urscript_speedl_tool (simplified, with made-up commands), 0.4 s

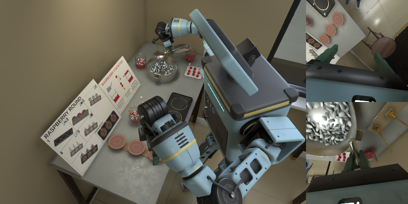R 148 985 1410, 42 91 4, -13 2 99, 15. L 5 722 440, 0 100 0, 21 0 -98, 110. Base. Camera 1970, 1 74 68, 100 -1 0

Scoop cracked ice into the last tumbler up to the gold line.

right: speedl(in_tool([-0.023, 0.111, 0.000, 0.00, 0.40, -0.01]), a=5)
right: rq_move(255)
left: speedl(in_tool([0.000, 0.000, 0.000, 0.00, 0.00, 0.00]), a=5)
left: rq_move(0)
set_base([0.000, 0.000, 0.000])
